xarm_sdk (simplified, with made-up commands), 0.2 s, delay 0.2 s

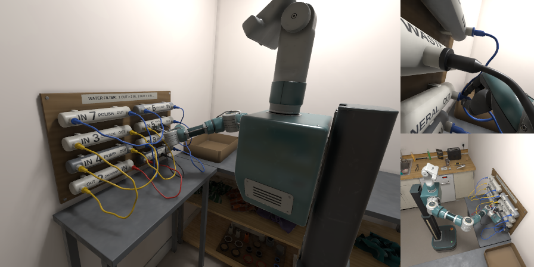R 716 -300 187, 60 -50 -62, 6 -75 66, 0, tips 14 35 124, 16 56 126, 7 45 63, -10 43 56, -22 42 51. Base. Camera -58 472 505, 58 -77 -27, -79 -62 5
arm.set_servo_cartesian([716.1, -299.6, 187.4, 133.5, -25.0, 28.6])
arm.set_gripper_position(3)
arm.move_thumb(13.9, 35.1, 123.9)
arm.move_index(16.0, 55.8, 126.2)
arm.move_middle(6.7, 45.1, 62.9)
arm.move_ring(-10.1, 43.2, 56.3)
arm.move_little(-22.2, 42.0, 51.2)
base.move(0.0, 0.0, 0.0)

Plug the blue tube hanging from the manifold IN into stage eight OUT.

arm.set_servo_cartesian([709.9, -297.1, 191.1, 133.8, -25.0, 28.7])
arm.set_gripper_position(108)
arm.move_thumb(15.1, 26.9, 124.3)
arm.move_index(14.8, 66.7, 124.9)
arm.move_middle(5.8, 43.7, 73.3)
arm.move_ring(-10.0, 40.6, 64.9)
arm.move_little(-21.1, 39.9, 57.3)
base.move(0.2, 0.1, 0.1)
